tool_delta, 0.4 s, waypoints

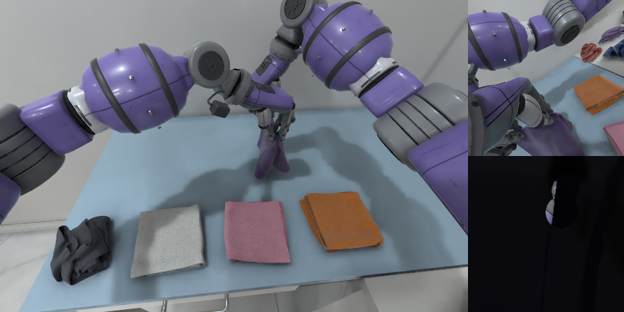R 86 292 432, 25 97 5, -95 26 -19, 1, tips 16 37 125, 22 53 126, 4 53 126, -13 47 122. L 102 292 351, 25 97 5, -95 26 -19, 1, tips 14 -35 125, 22 -50 126, 5 -52 126, -13 -48 122. Base. Head -6 46. Camera 1277, 0 72 70, 100 0 0

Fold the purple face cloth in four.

R500514505501500500499t503534483i498479490m501489494r500500500 L500515504500500500499t505464483i497520490m500511494r500501500 B500500500 E500500
